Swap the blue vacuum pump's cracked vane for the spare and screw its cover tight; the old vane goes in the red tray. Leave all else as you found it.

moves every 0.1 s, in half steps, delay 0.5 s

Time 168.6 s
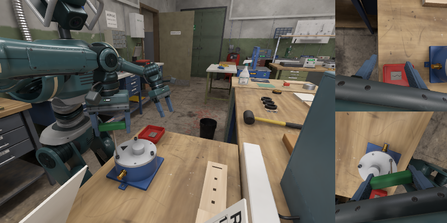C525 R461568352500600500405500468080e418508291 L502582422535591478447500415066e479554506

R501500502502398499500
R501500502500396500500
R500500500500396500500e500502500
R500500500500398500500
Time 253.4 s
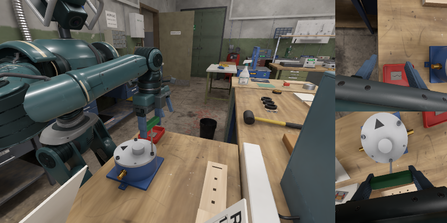C525 R490569358500600500533500594080e442528301 L502583422535591478447500415066e479554506

R500504500
hold
hold
R500502500500546500500
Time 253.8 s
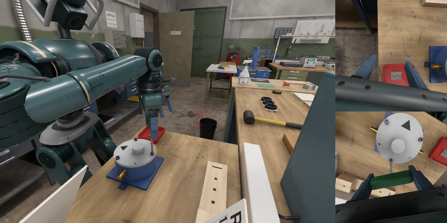C525 R490570358500600500466500594080e442528301 L502583422535591478447500415066e479554506

R500502500502592499500
R502502499502610499500
R500502500500610500500
R500502500500610500500
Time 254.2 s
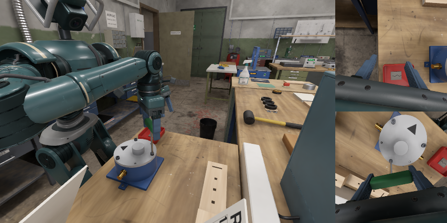C525 R490571358500600500455500589080e442529301 L502582422535591478447500415066e479554506

R500502500502608499500
R500502500502610499500
R500502500500610500500e500496500
R500502500500610500500
